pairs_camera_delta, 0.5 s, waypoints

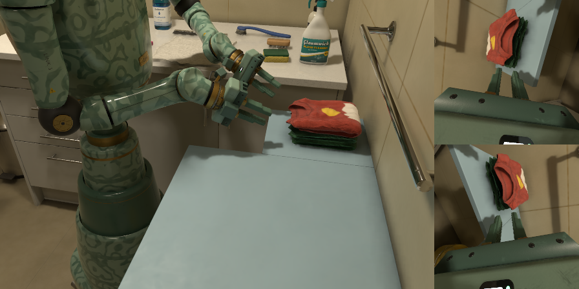R 118 -72 937, 91 34 23, 41 -68 -61, 22. L 163 -160 1066, 77 61 -18, -41 70 58, 22. Base. Camera 539, 0 -83 -56

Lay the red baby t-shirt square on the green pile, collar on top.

R: position x=-15 y=-13 z=-13 grip=+84 | L: position x=-14 y=-15 z=-9 rotation rx=+0.2 ry=+0.0 rz=+0.0 grip=+82
